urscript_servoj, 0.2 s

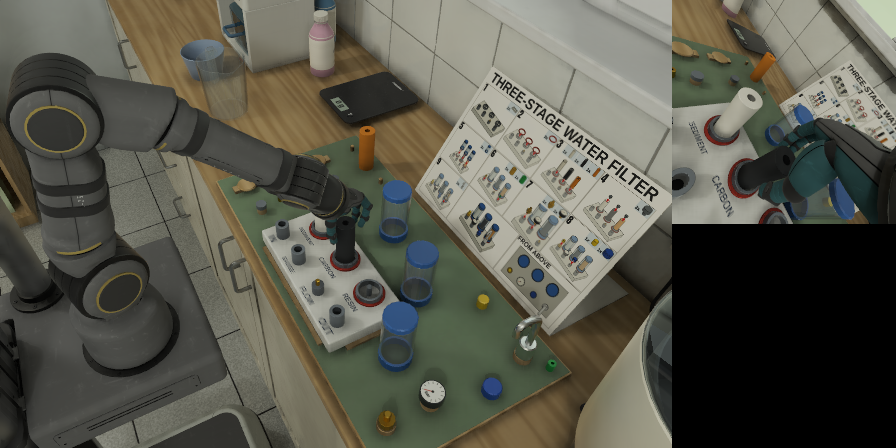R joints -18 1 -28 130 49 23 -71, 444 0 128, 0 0 -100, 94 34 0, 48, tips 12 9 104, 18 69 105, 3 70 105. Torso joints 572. Base. Camera 133 -571 822, 32 61 -72, 89 -46 -1
servoj([-0.3206, 0.0110, -0.4867, 2.2769, 0.8623, 0.4069, -1.2440])
rq_move(103)
set_thumb([0.012, 0.009, 0.104])
set_index([0.018, 0.069, 0.105])
set_middle([0.003, 0.070, 0.105])
set_torso([0.572])
set_base([0.000, 0.000, 0.0000])

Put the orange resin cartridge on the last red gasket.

servoj([-0.3205, -0.0494, -0.4744, 2.2424, 0.6731, 0.4515, -1.0510])
rq_move(101)
set_index([0.018, 0.070, 0.105])
